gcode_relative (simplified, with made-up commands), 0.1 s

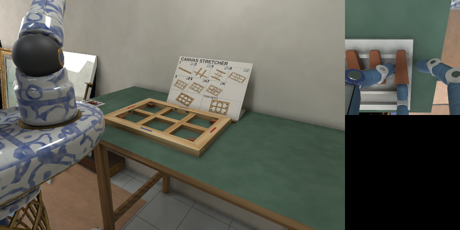R 297 373 24, 1 -3 -100, -87 49 -2, 36, tips 0 -21 147, 28 16 147, -21 12 147. Base. Camera -218 -581 404, 79 49 -38, 54 -84 3

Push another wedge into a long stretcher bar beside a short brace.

G91 G1 X0.0 Y0.0 Z0.0 A0.0 B0.0 C0.0 S21.8
